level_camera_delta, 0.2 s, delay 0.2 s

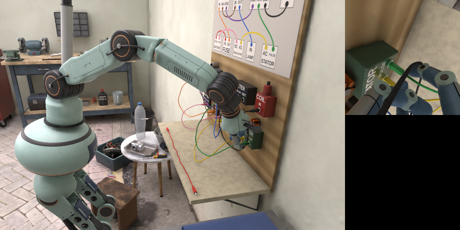R 253 409 778, 41 86 31, -90 44 -3, 26, tips 0 28 101, 15 9 147, -15 9 146. Base. Camera 547, 0 37 93, 100 -1 0

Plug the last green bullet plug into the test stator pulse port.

R434466483503509507499t500500501i500500500m500500500 B500500500
